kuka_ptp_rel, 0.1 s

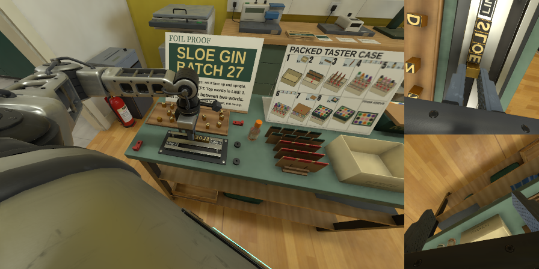R joints 154 85 -128 128 -70 107 -135, 286 -339 256, 0 0 -100, 0 100 0, 110. L joints 62 62 -74 124 -106 89 -10, 351 237 54, 0 0 -100, -94 -35 0, 18. Torso joints 407. Base. Head 31 52. Camera 104 39 453, 53 32 -79, 52 -85 0

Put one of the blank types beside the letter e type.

L: PTP_REL {A1 -0.45, A2 -0.14, A3 -0.25, A4 -0.28, A5 -0.55, A6 -0.46, A7 -0.06}
L: GRIP(14.5)
